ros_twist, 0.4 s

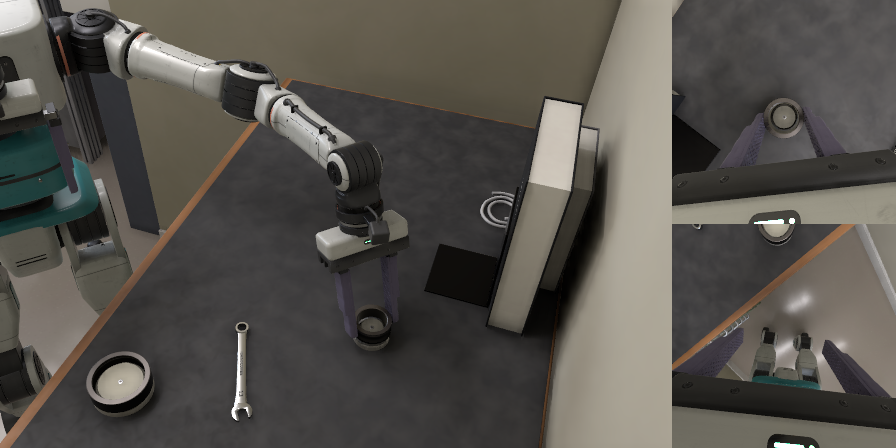R 368 62 219, 0 0 -100, 0 -100 0, 128. L 659 491 37, 31 0 -95, 0 -100 0, 60. Camera 1204 148 842, -65 33 -68, 44 90 2

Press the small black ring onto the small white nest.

right_twist: {linear: {x: 0.000, y: 0.000, z: 0.000}, angular: {x: 0.00, y: 0.00, z: 0.00}}
right_gripper: {position: 0.128}
left_twist: {linear: {x: 0.000, y: 0.000, z: -0.029}, angular: {x: 0.00, y: 0.00, z: 0.00}}
left_gripper: {position: 0.051}
